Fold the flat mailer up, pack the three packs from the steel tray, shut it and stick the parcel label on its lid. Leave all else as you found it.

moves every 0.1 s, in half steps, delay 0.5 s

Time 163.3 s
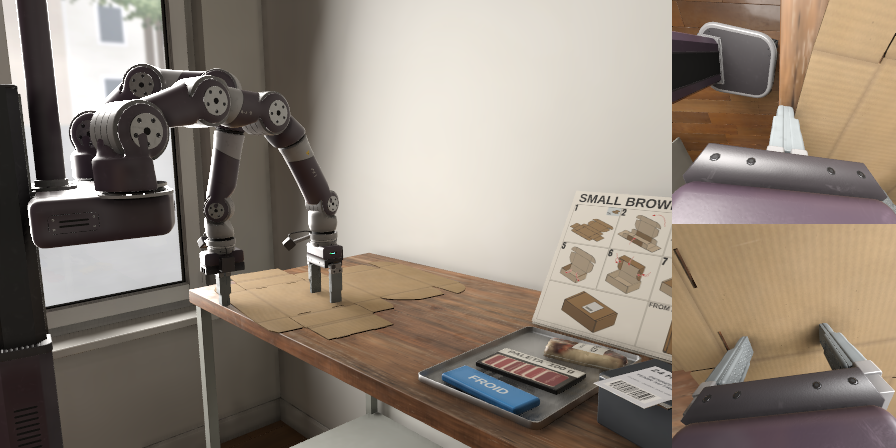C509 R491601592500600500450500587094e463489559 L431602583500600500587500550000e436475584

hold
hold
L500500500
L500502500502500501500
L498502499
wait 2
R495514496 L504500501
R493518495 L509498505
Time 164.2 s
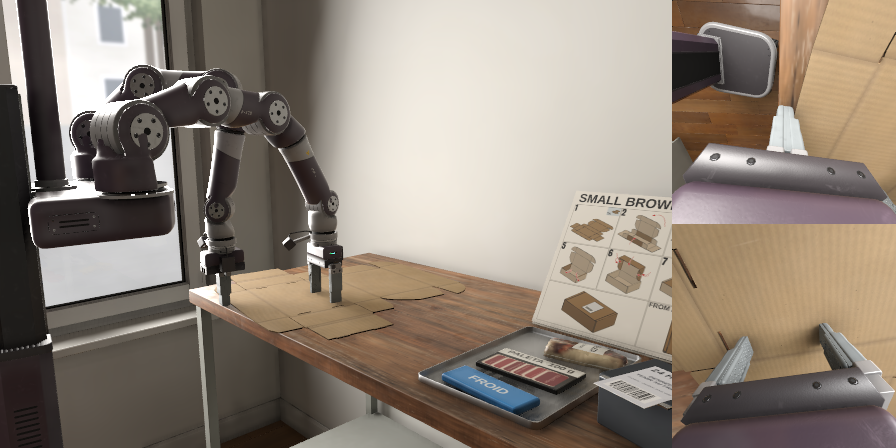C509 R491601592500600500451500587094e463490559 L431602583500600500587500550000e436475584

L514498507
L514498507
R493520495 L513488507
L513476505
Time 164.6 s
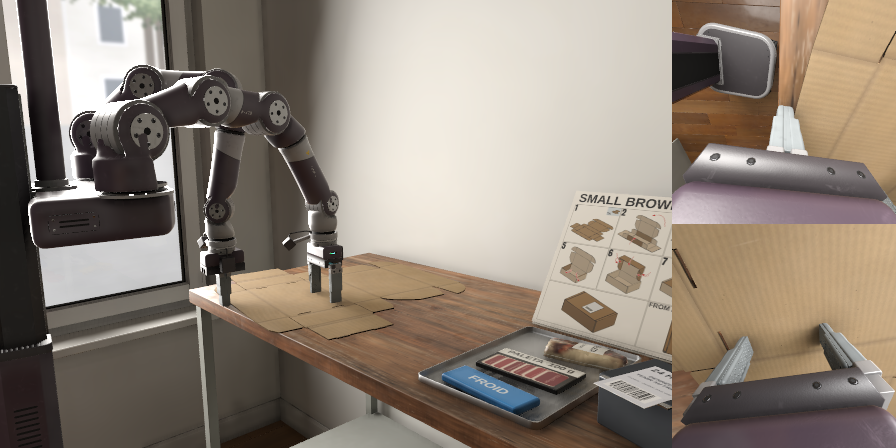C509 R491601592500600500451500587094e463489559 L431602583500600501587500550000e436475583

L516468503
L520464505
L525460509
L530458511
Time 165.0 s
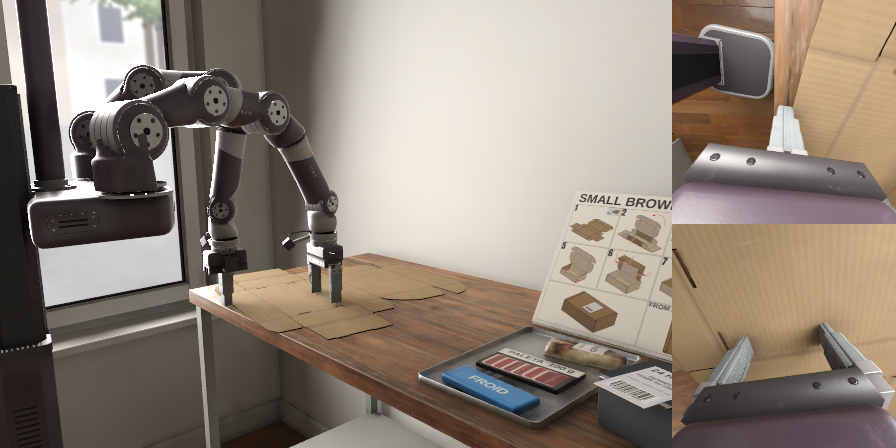C509 R491601593501600500451500587094e463489559 L432602584498600500587501550000e436475584

L539458516
L548460521
L556464526500500494500
L564470529
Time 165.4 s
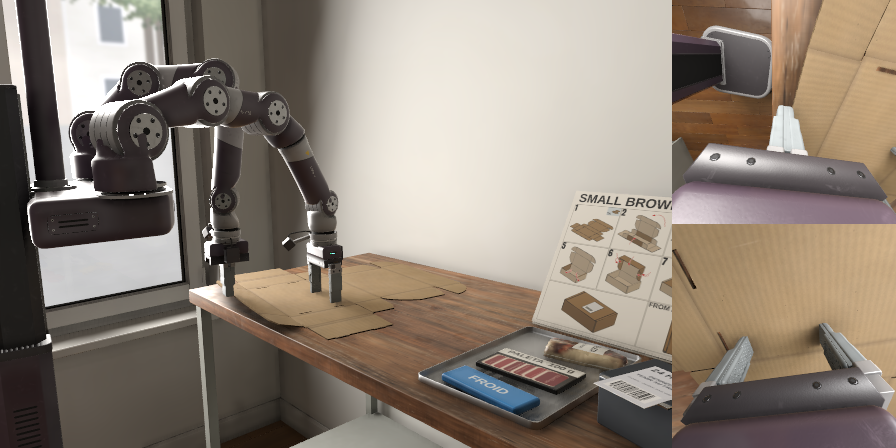C509 R491601593501600500451500587094e463490559 L434595585498600500587502550000e435469585

L567484532
L567496532
L563512531
L558526527
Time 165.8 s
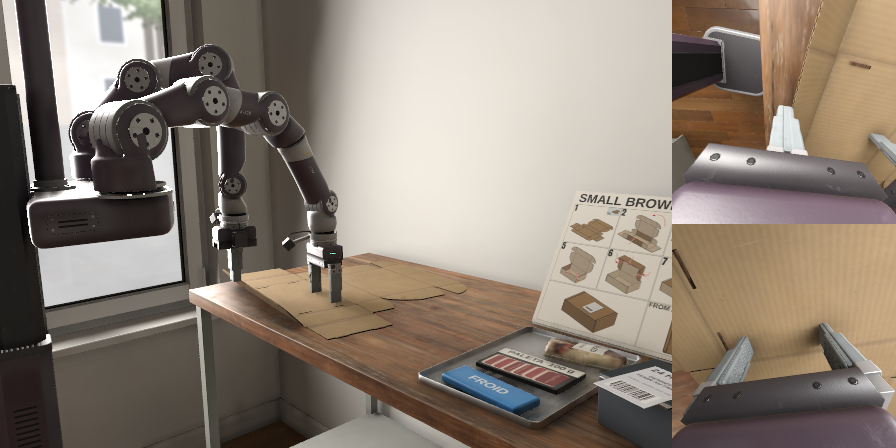C509 R491601593501600501451500587094e463490559 L439587588497600500587502550000e432461587

L546538520
L534544516
L523540512
L514534509
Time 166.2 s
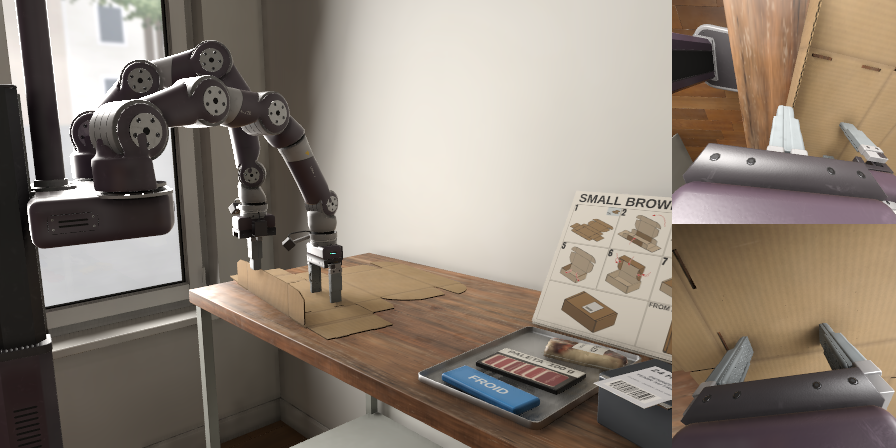C509 R491601593501600501451500587094e463490559 L451583595499600500587501550000e431459591

L505526504
hold
hold
hold
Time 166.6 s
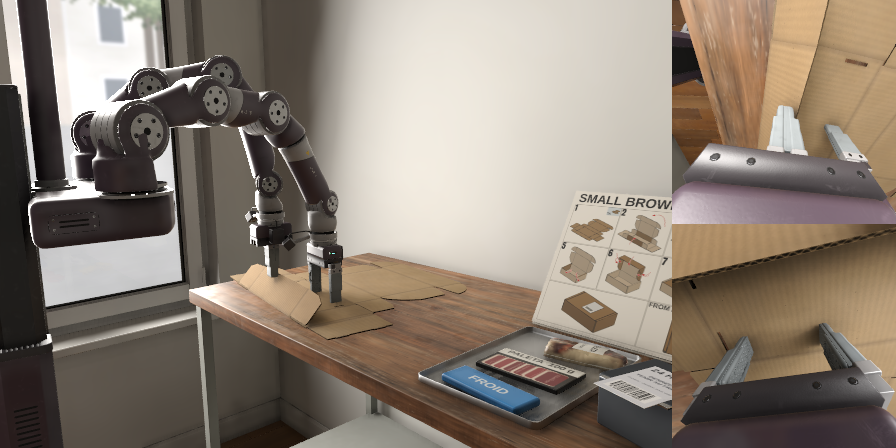C509 R491601593501600500451500587094e463489559 L460590600500600500587500550000e435466595

L494512498
L481496489
L464476483
L461454497
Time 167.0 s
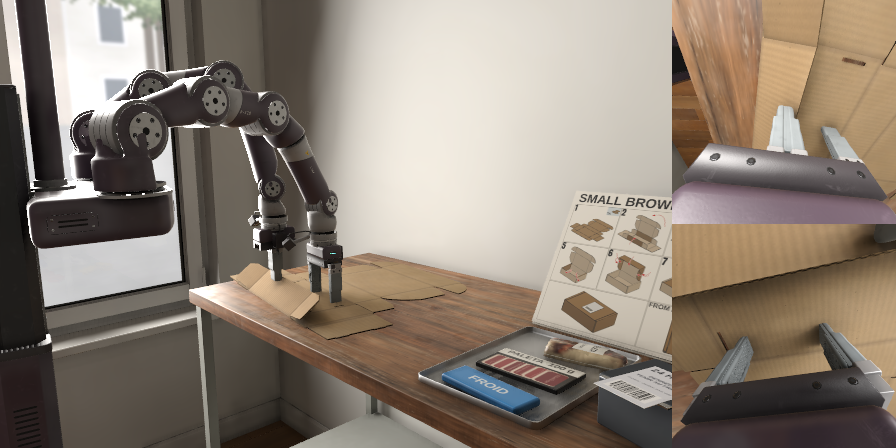C509 R491601593501600501451500587094e463490559 L461591600501600501587499550000e437469596

L466440518
L468440535
L459448545
L438468544
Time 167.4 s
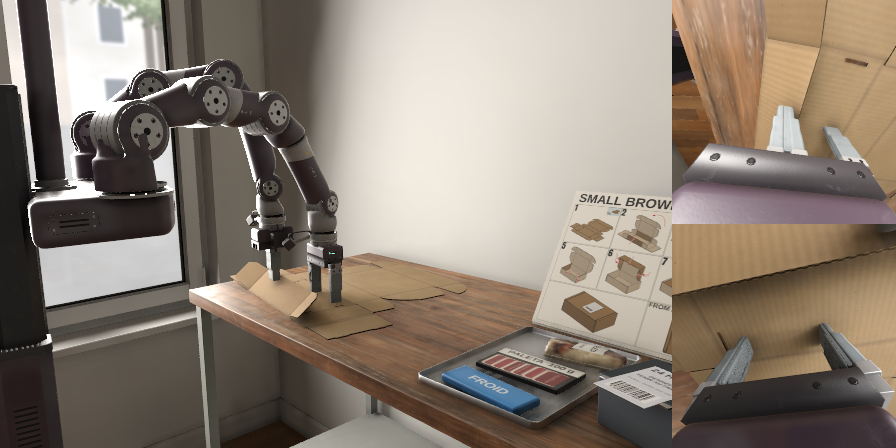C509 R491601593501600500451500587094e463489559 L459590599501600500587499550000e436468595

L419488537
L410500534
L405504534
L405504534
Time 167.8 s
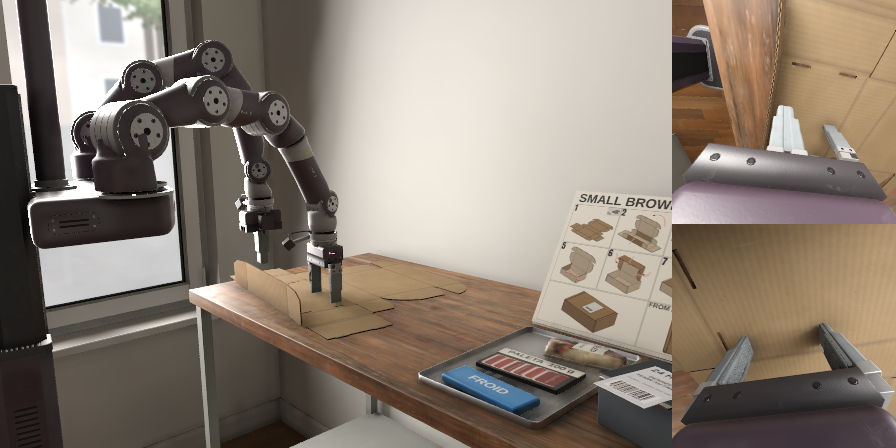C509 R491601593501600500451500587094e463490559 L452579603501600500587499550000e430458597

L411502530
L445500519
L478500507
hold
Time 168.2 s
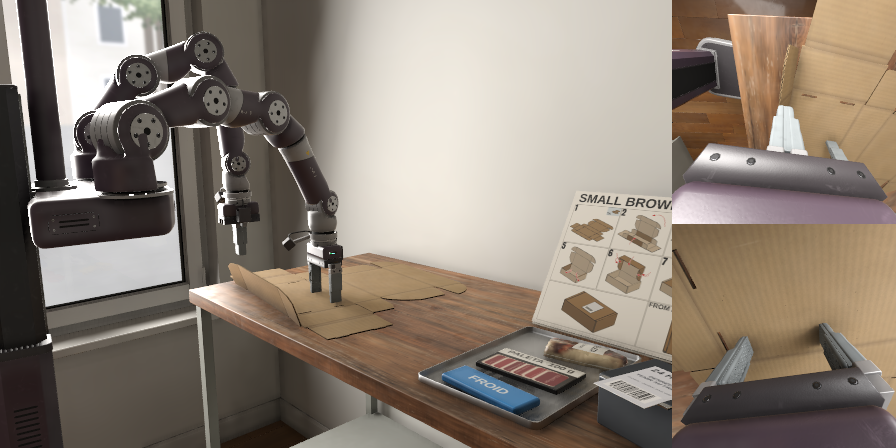C509 R491601593501600500451500587094e463489559 L435577611500600500587500550000e423452605

L503498499
Le486500486
Le487500489
L500500500500500500500
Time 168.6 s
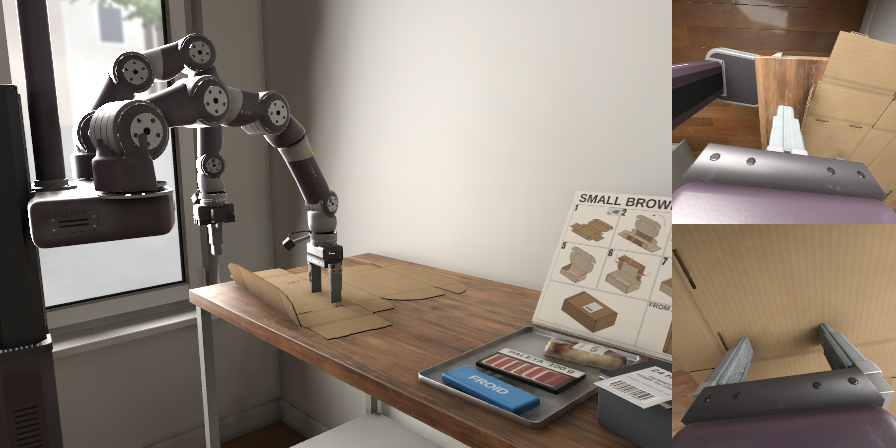C509 R491601593501600500451500587094e463489559 L421578617501600500587500550000e416451613

hold
L500502500
L504520501
L507542505
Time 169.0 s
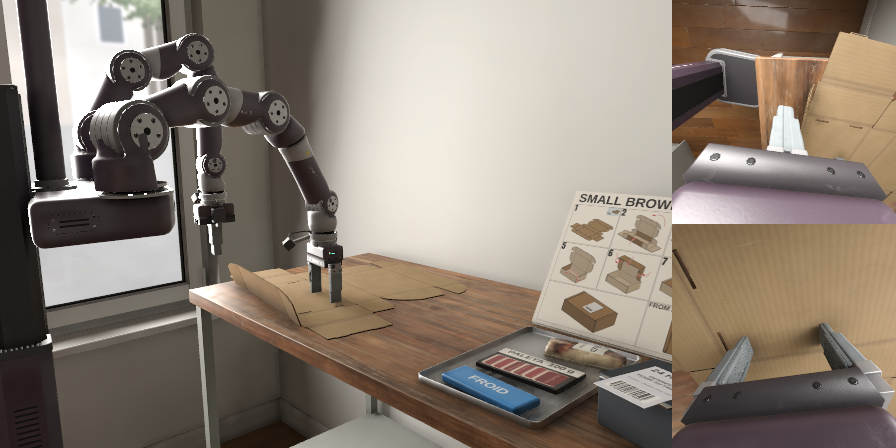C509 R491601593501600500451500587094e463489559 L421577617500600500587500550000e414451612

L507552505
L510554508
L517562512500502500500
L527566518
L544550526
L555528530501500498500
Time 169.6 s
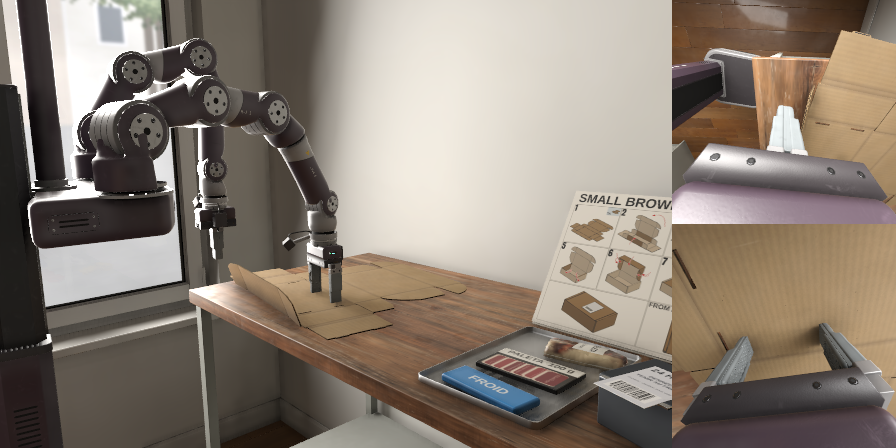C509 R491601593501600500451500587094e463489559 L422582617500600500587500550000e417455614

L564514529
L567510522
L569504508
L572500494
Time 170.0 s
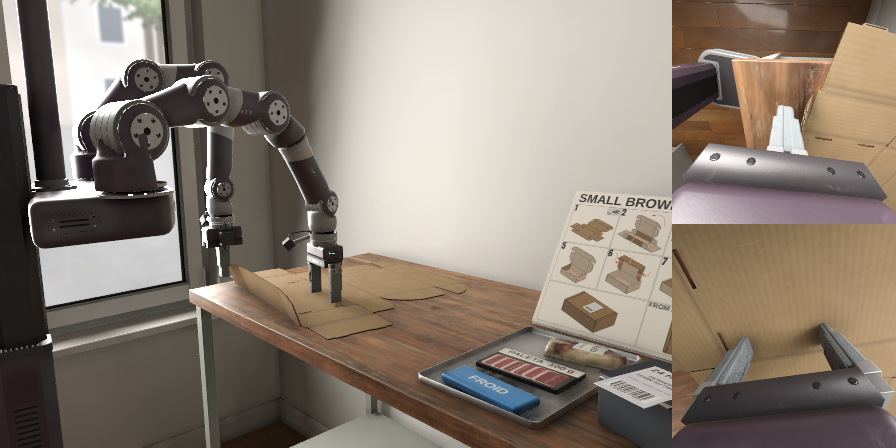C509 R491601593501600500451500587094e463489559 L425595620500600499587501549000e422468618

L566498475
L556498461
L542498447
L530498440
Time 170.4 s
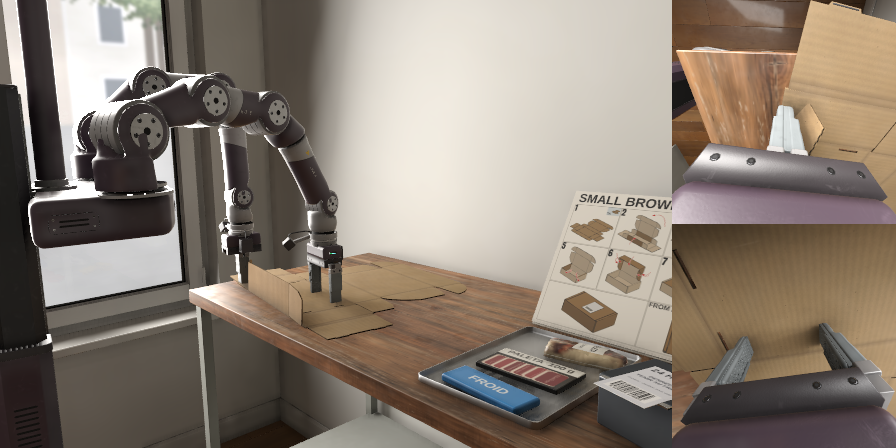C509 R491601593501600500451500587094e463489559 L437599626500600499587501549000e426474619

L513500441
L500500447
L492500457
L491498467
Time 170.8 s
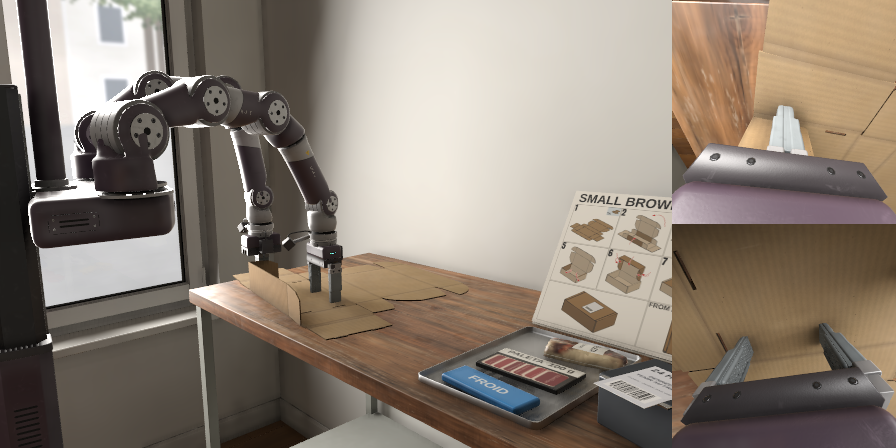C509 R491601593501600500451500587094e463489559 L451599622500600500587500549000e431476613

hold
hold
L498500499
hold
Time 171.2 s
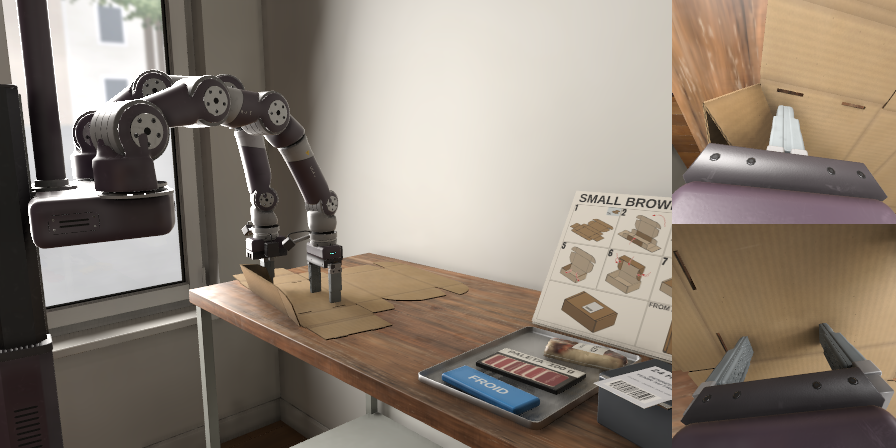C509 R491601593501600500451500587094e463489559 L454599610500600500587500549000e434476604

L502498507
L506492536
L508480560
L500452566
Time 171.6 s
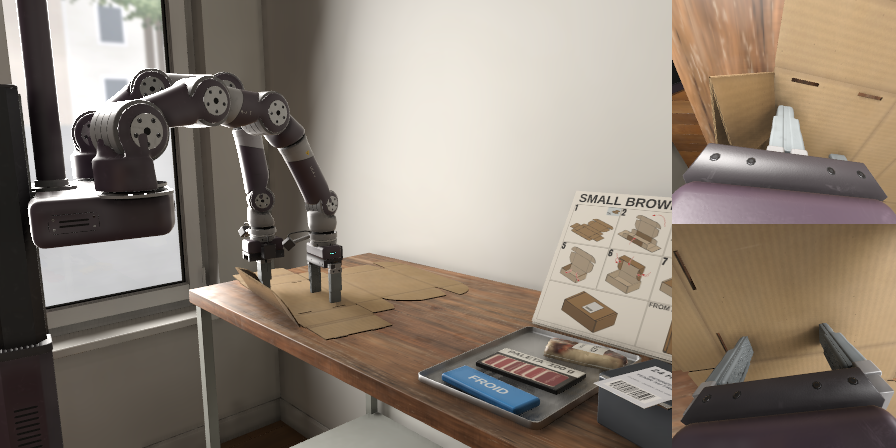C509 R491601593501600500451500587094e463489559 L453599606500600500587500549000e435475601

L491424556
L486406540
R494508492 L485410531501492503500
R499472491 L483440536501472503500
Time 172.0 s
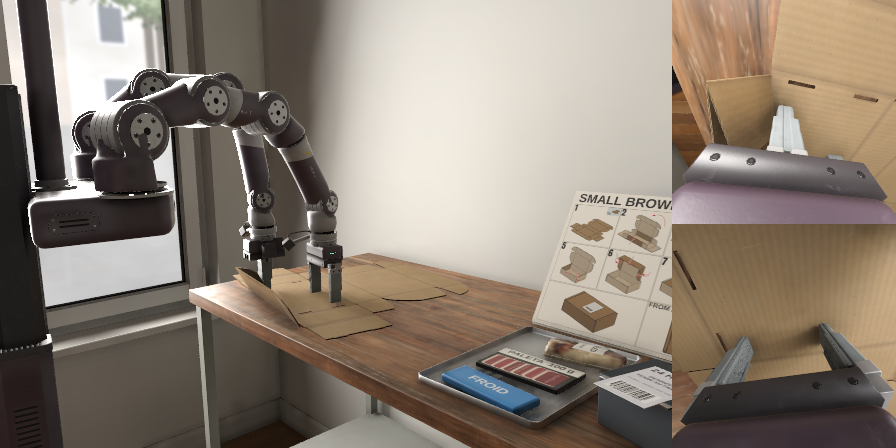C509 R491601593501600500451500587094e463489559 L454599609500600500587500549000e434475603

R503438484499500502460 L479472548499450502500
R515426469500500500460 L474494555500434500500
R518444443500502500460 L473506558502428501500
R526468420500500500460 L473510558502426501500
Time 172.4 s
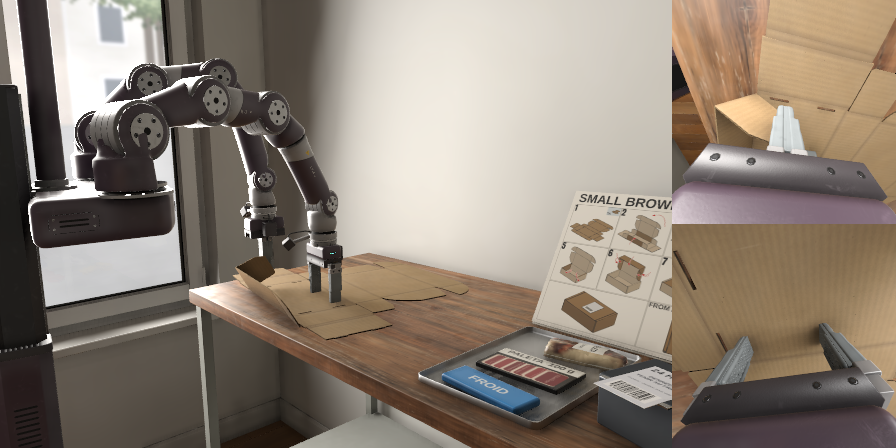C509 R491601593501600500451500587094e463489559 L452585621501600499587500549000e427464610

R531484407500500500460 L477512560501426503500
R533490401498500499486 L476516562501426503500
R531490401 L475522565502426501500
R531490401 L475536570503424499500
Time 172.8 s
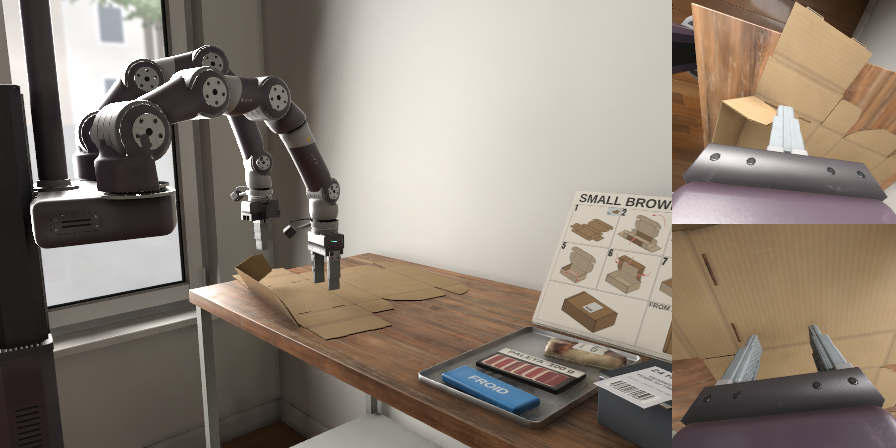C509 R492592590500600500451500587054e463480557 L449577630500600499568500574000e421457615

R531492401 L474550574502424501500
R531500401 L475560576502426501500
R528510402 L478556567502436501500
R524522402 L488534540503462499500
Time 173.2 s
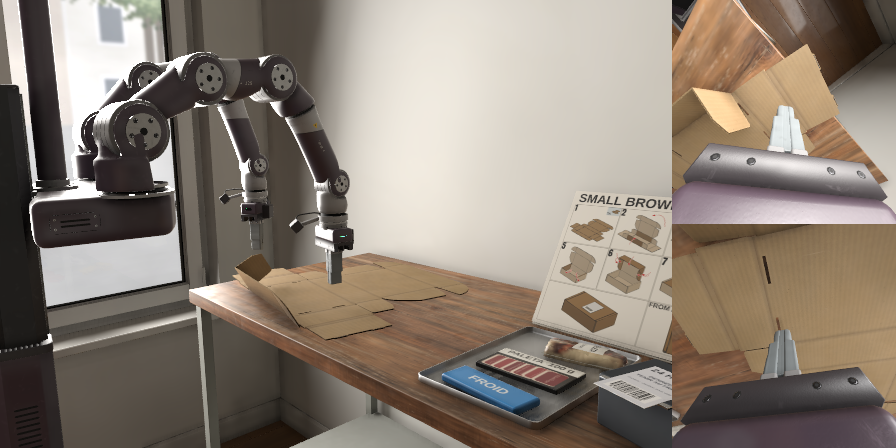C509 R498587572500600501452500587000e468472547 L443580643499600499520501598000e418461624

R521530404
R522534402 L499500497
R520528414
R512516449 L499500497500500500500
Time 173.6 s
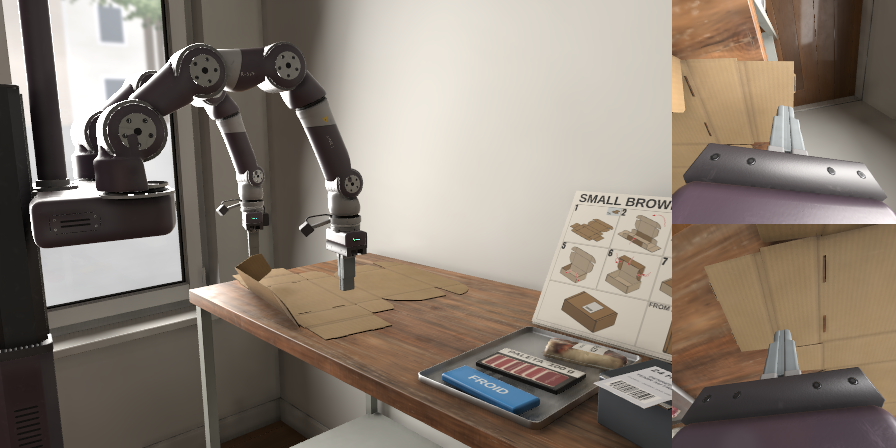C509 R505586552500600500452500587000e474468534 L438590659500600499467501594000e415471635

R502506482
R499500497
hold
hold
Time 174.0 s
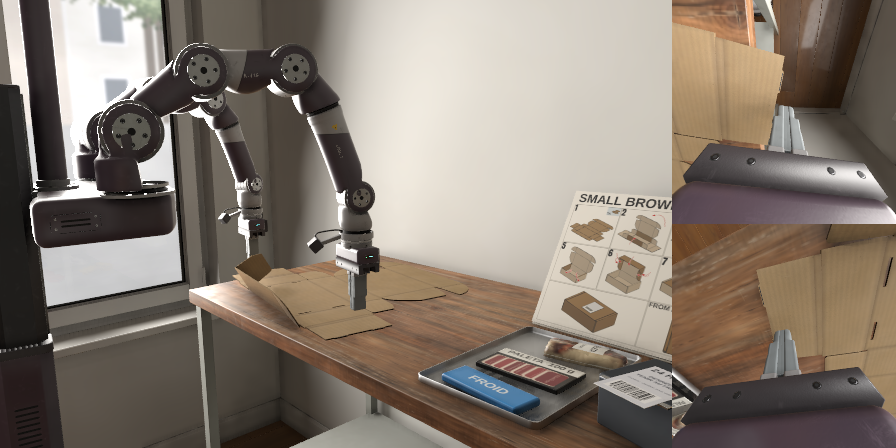C509 R510591533500600500452500587000e481472522 L437594664500600500451500587000e414476638

hold
hold
hold
R498498499
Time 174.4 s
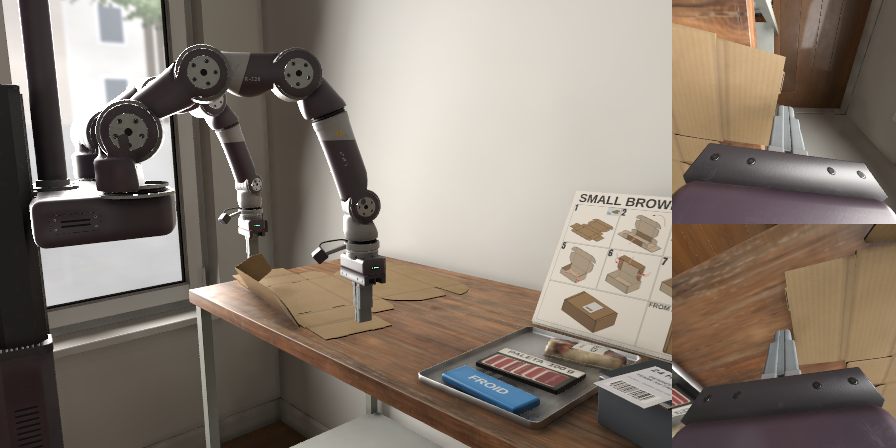C509 R512594526500600500452500587000e482474518 L437595664500600500451500587000e414477638

hold
hold
R497520497502502501500 L506516502500504500500
R496540499 L513534507502506501500
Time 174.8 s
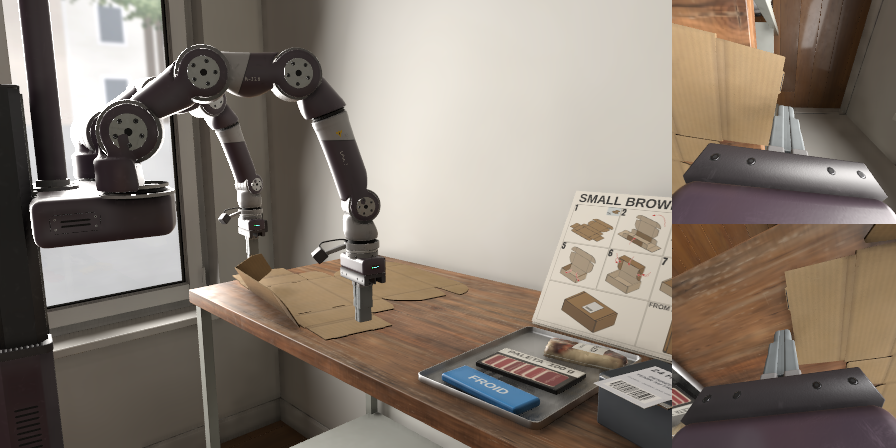C509 R512594526500600500452500588000e482474518 L437595664500600500451500587000e414476638

R498540499500502500500 L511540504
R497526501500502500500 L505530498500502500500
R493512508 L503514491
R488502515 L503500484
R489490513 L503486486
R490478509 L503476486
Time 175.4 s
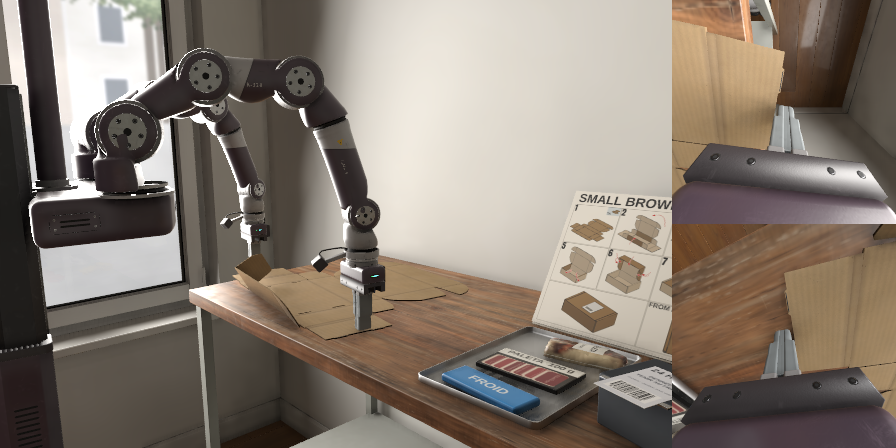C509 R512599526500600500452500588000e483478518 L439599665500600500453500588000e415480639

R490468511 L504468482
R489464513 L505464480
R487460519 L506460477
R483458524 L510458472
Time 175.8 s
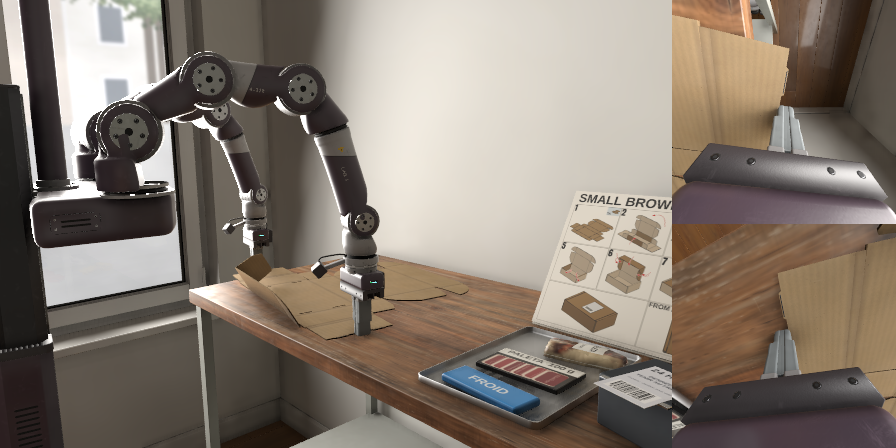C509 R512601527500600500453500588000e484481519 L440602664500600501454499589000e416484638

R480458531 L513460464
R479462535 L513462462
R484460526 L510460472
R495460520 L513460488
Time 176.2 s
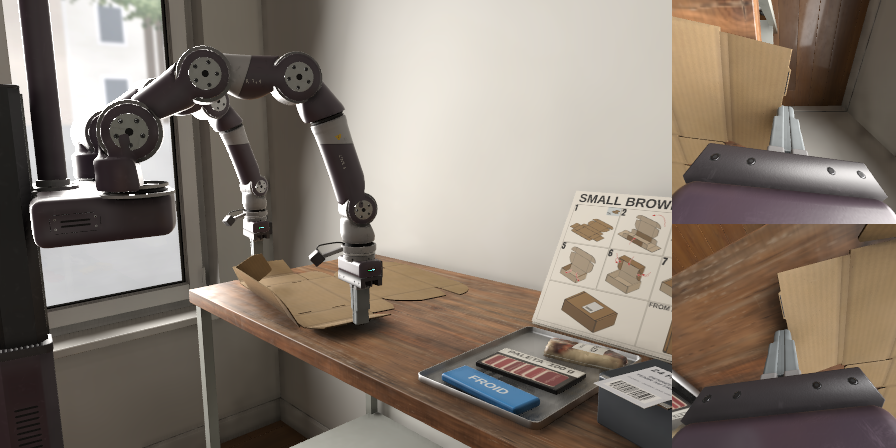C509 R510594529501600499453501588000e481473520 L441594662500600501453499589000e416476636

R525472538 L544474501
R550492562 L578492507
R566508577 L599508508
R567518579 L605518508
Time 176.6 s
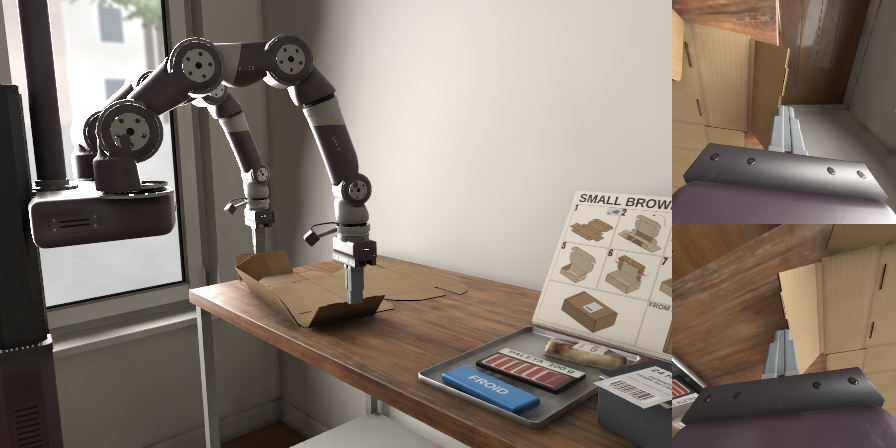C509 R508586534500600499453501588000e478467523 L443586657500600501454499589000e417470632

R556538575 L595540502
R541554565 L575554497
R520540539 L544542496
R506514513
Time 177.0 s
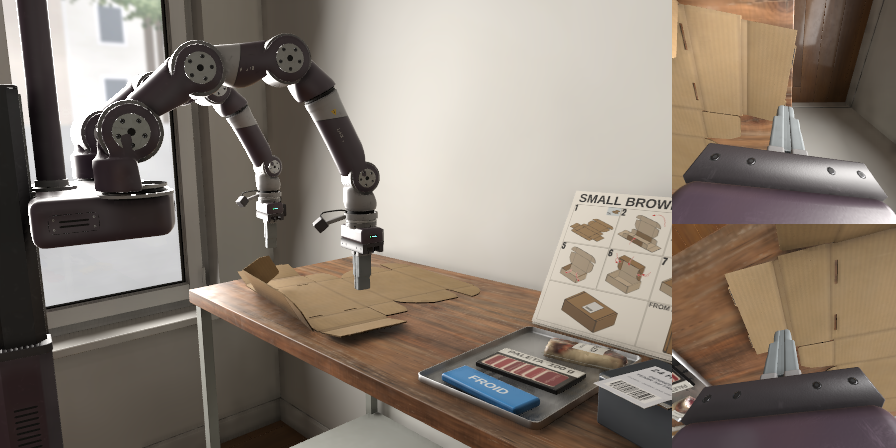C509 R514582544500600500453500588000e477467527 L454582657499600500454500589000e420469629

hold
hold
R498498499 L499498497
R500500500
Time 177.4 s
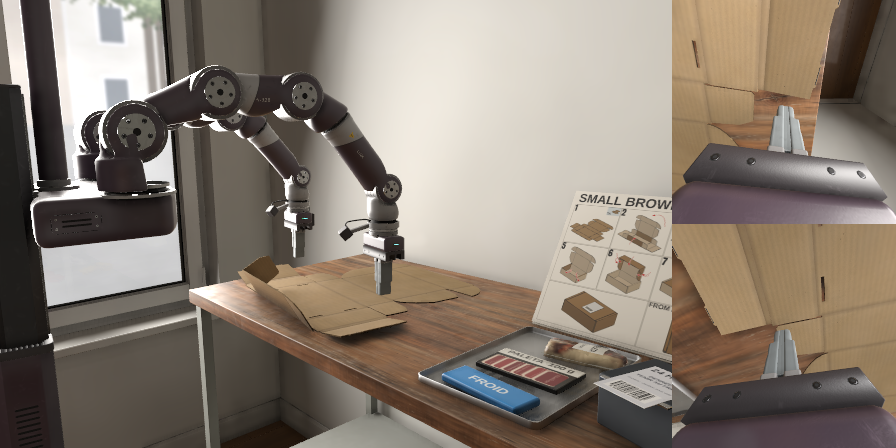C509 R525591559499600500453500588000e481485535 L473592658499600499454500589000e430489627

hold
hold
R514514486500498500500 L508514484500498500500
R529530472500496500500 L520530469501496498500
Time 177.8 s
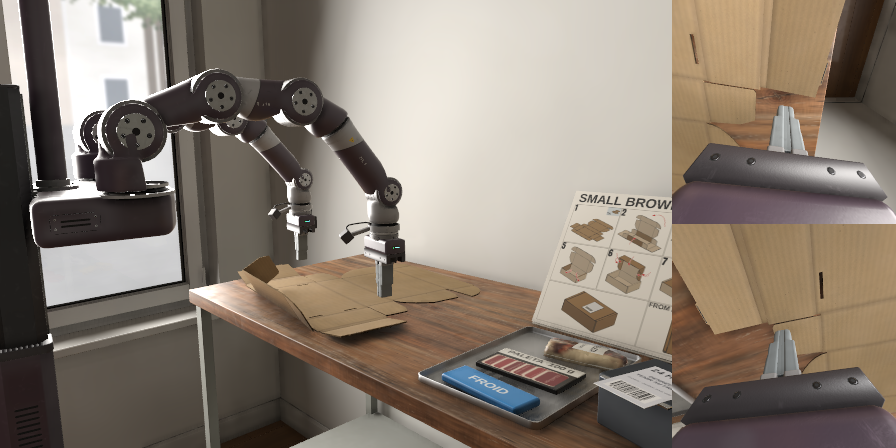C509 R525591559500600500453500588000e481485535 L473591657500600500454500589000e430489627

R532538469 L526538463
R526534475 L521534469500498500500
R513530488499498497500 L511530481500498500500
R501524496 L503524492
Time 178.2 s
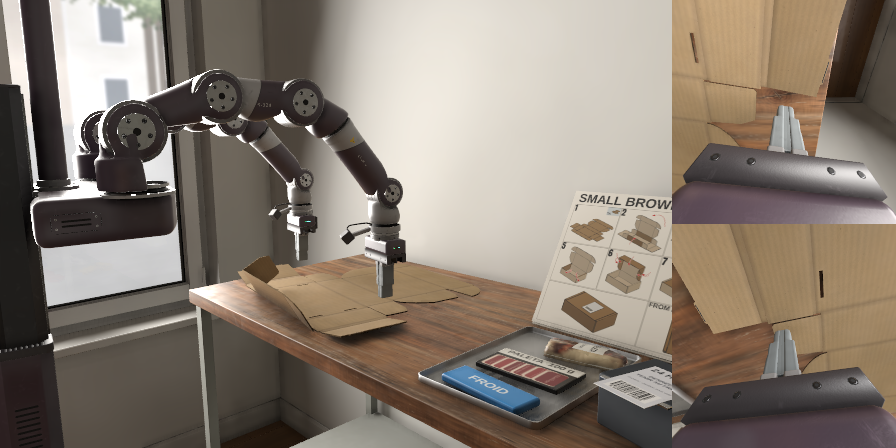C509 R526592559500600500453500588000e481485535 L474592657500600500454500589000e430490627

R491512507 L503512492
R488498515 L505500485
R491488514 L505490485
R494476511 L505478487
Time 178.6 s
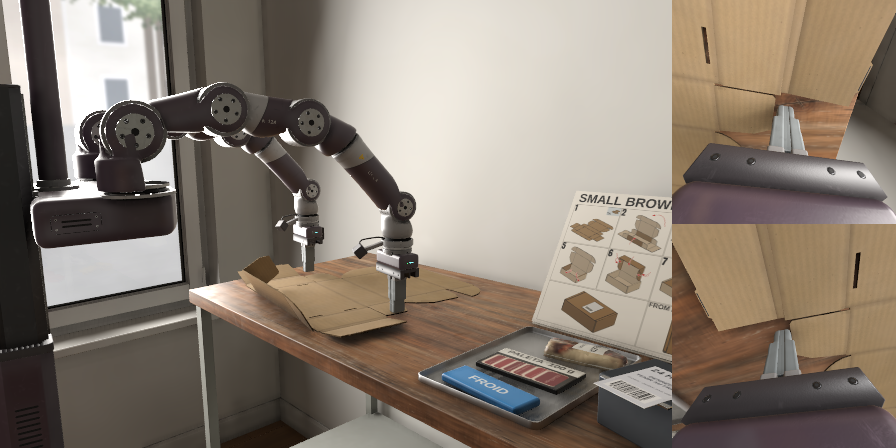C509 R532599554499600500452499587000e484495532 L479600651499600500452500588000e433497623

R491464514 L505464485
R486458516 L505458480
R484454522 L507454475
R482454527 L511454470
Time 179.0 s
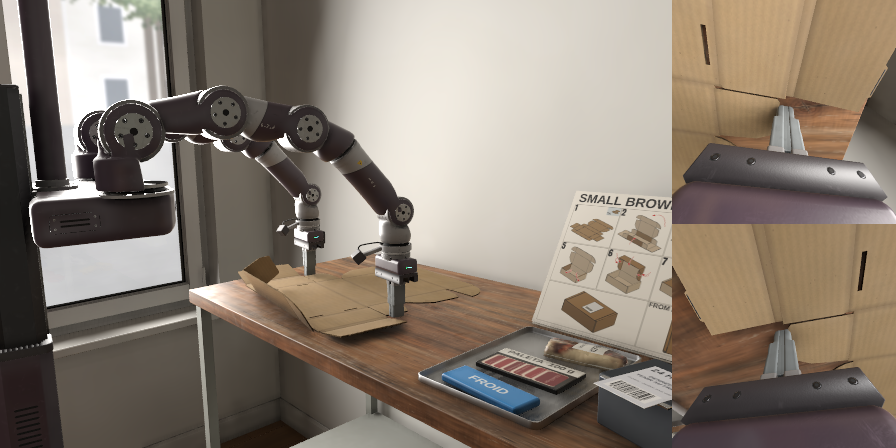C509 R532601554501600499451501587000e484498533 L480602650500600501451499587000e433500622

R477456536 L516456461
R474462544 L520462454
R469470551 L525470447
R468476554 L528476444
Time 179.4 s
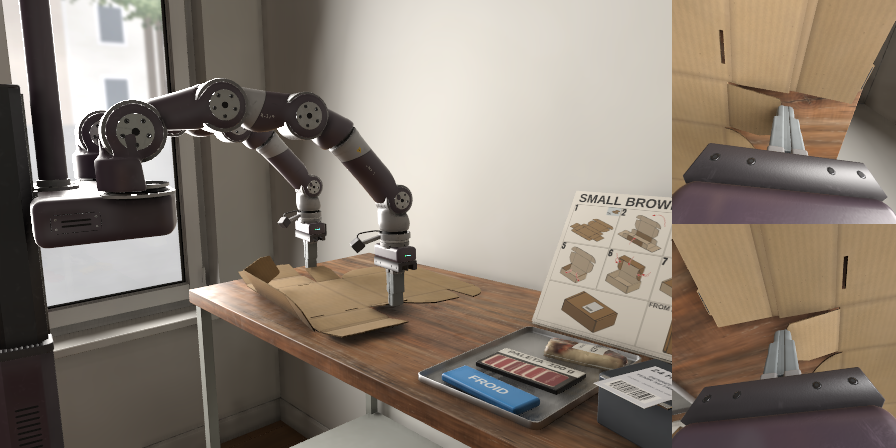C509 R531594556501600499451502587000e483492534 L481594648500600501451499587000e434494621

R468482554 L530480445
R465492556 L527492442
R466508554 L526510444
R470522549 L524524449
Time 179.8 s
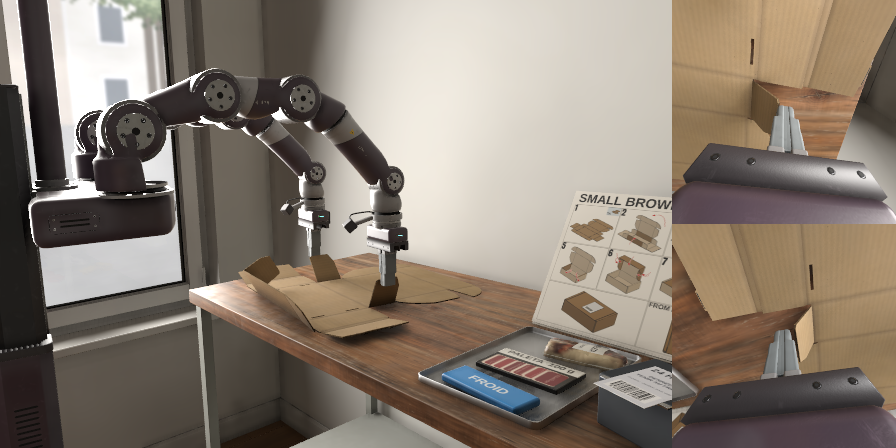C509 R527585563501600499451501587000e481484537 L484586641500600501451499587000e435486617

R475536540 L519536458
R480544531 L516544467
R486544522 L511546476
R489542513 L505544485
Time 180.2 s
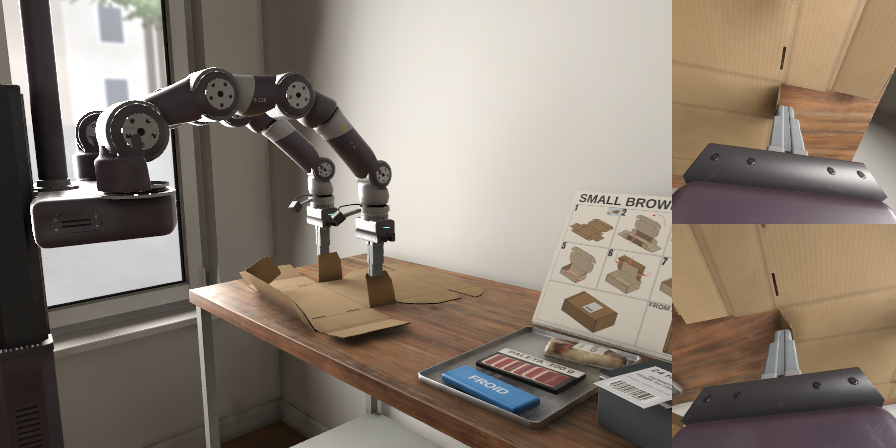C509 R520583575500600499451501587000e476482543 L491583629500600500452500587000e438484610

R493536508 L502538488
R494532506 L501530492
R495518502 L499516496
R496506501
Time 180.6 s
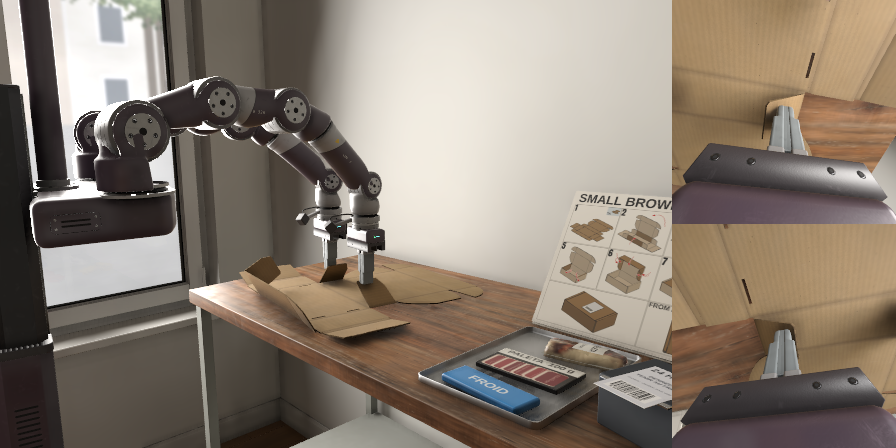C509 R516592583500600499451501587000e474491549 L496592621500600500451500587000e441495604

L498500499
hold
R497496497 L497496501
R501476490 L493476508
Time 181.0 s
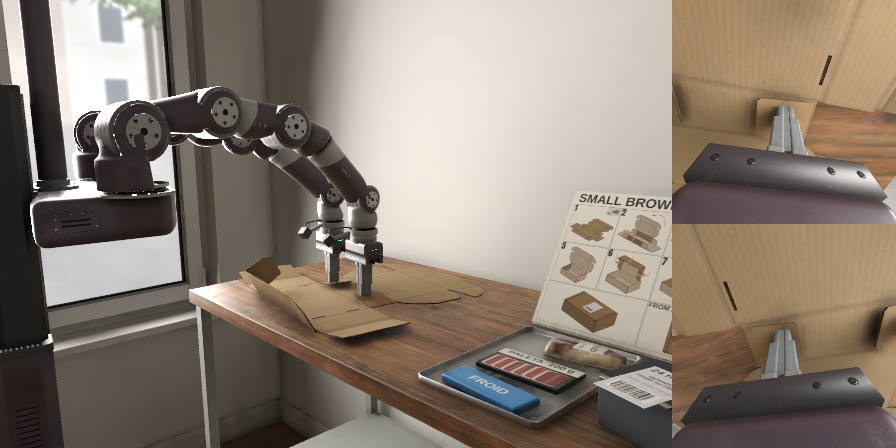C509 R515598585500600499451500587000e473496550 L497599619500600500452500587000e441501604

R507454479 L487452519
R515444469 L481442529
R514444460 L475446529500500500530
R500432464 L473440505
R479420469 L470436472502500501540
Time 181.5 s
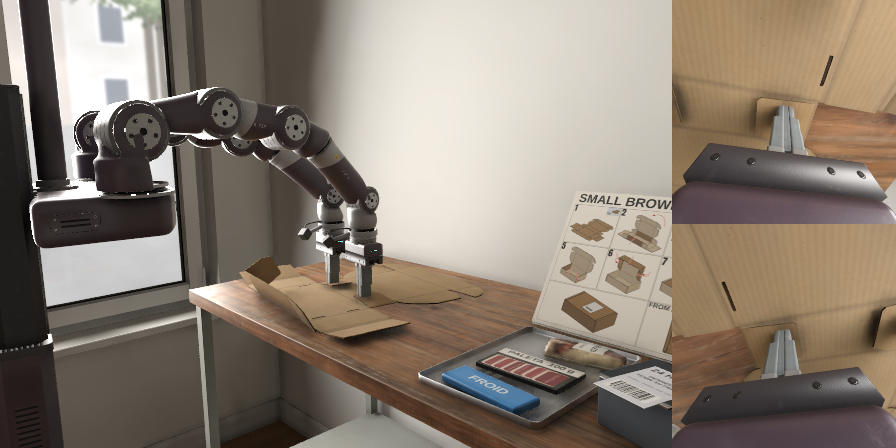C509 R515598585500600500451500587000e473497550 L497599619500600500452500588000e441502604

R460430458 L465460443502500501540
R445456440 L459498424499500502536
R436478429 L460528420499500502500
R432490423 L467540427
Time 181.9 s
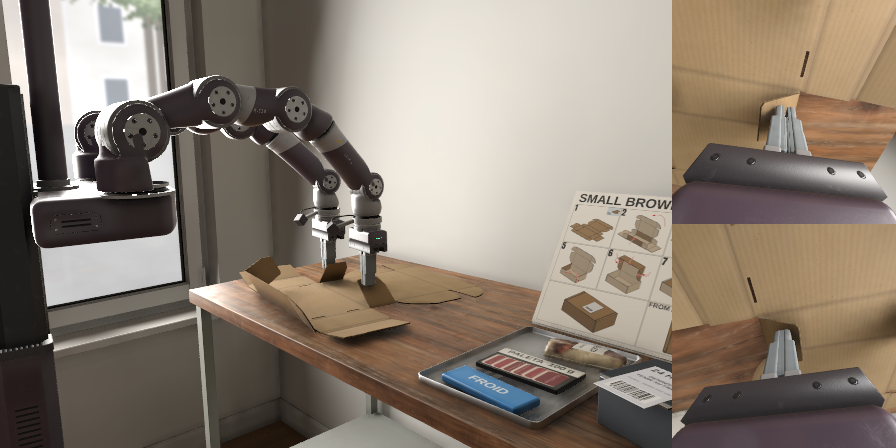C509 R518589579500600500451500587000e475487547 L493589624501600500452500587018e440490607

R431496420 L474556448
R431496420 L483562471502500501500
R428498421 L492562487
R426498423 L496552494
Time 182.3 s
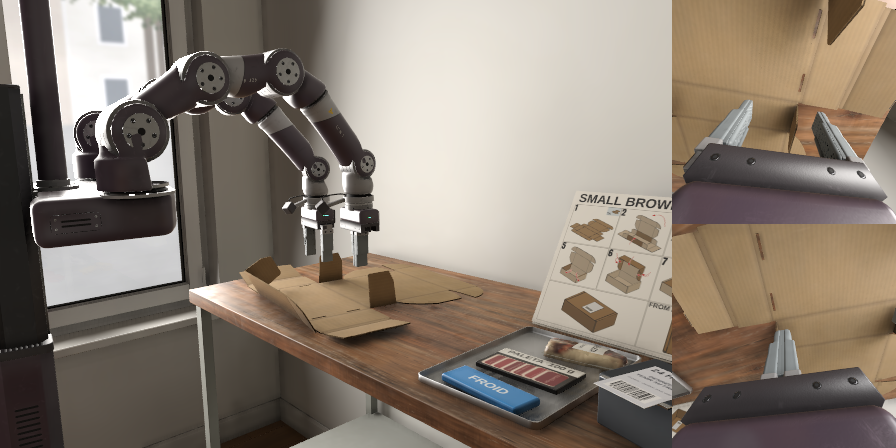C509 R511576570501600500451500587000e471468542 L487582615501600500452500587094e438476601

R422504426 L497536497
R420508431 L498520499
R418510433 L498514499500500500500
R424510439 L496518501
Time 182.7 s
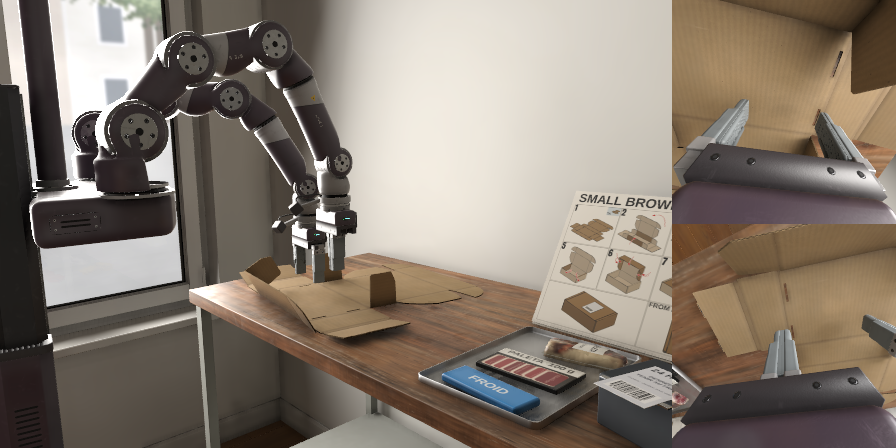C509 R498575554501600500451500587000e467458534 L482593603500600501451499587094e439481595

R452508462 L496520501
L496524501
R498500499 L496526501503496503500
L496526501503494503500
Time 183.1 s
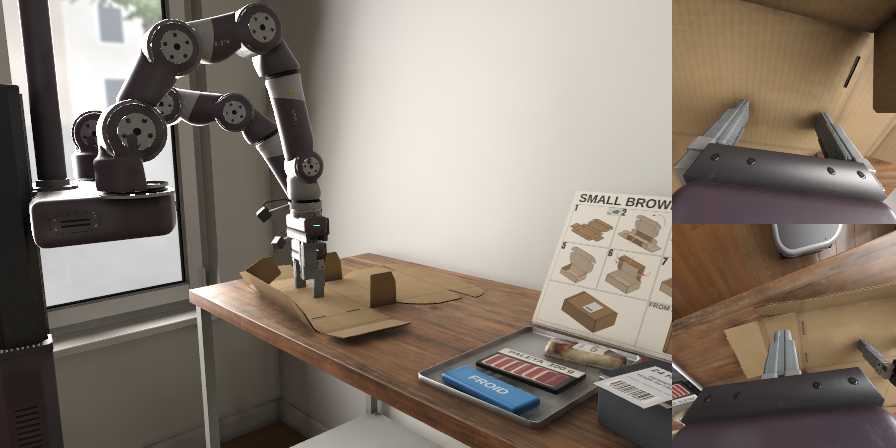C509 R482575539501600500451500587000e463452528 L481601603500600501452499587094e441487595

hold
hold
hold
R504500501
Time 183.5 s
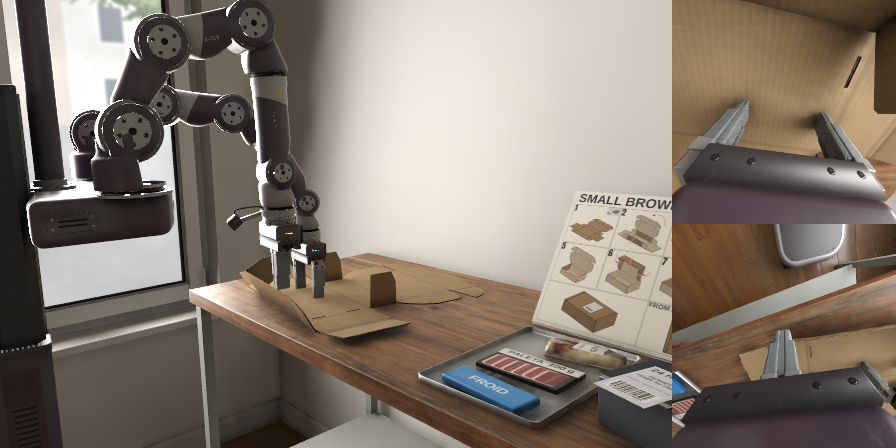C509 R471577530501600500451500587000e462451525 L482601603501600500452500587094e441488595

R506500502
R508502503
R508502503
hold
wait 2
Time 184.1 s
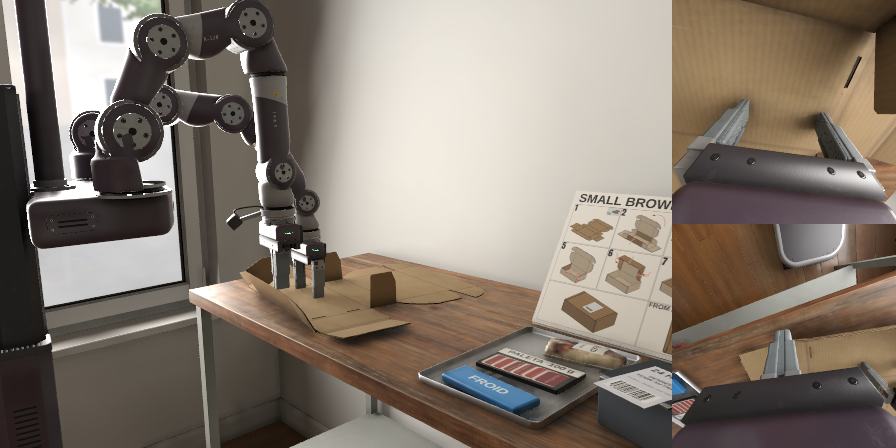C509 R471577530500600500451500587000e462451525 L482601603501600500451500587094e441488595

R513540498
R523580495
R531592496
R539578503500498500500
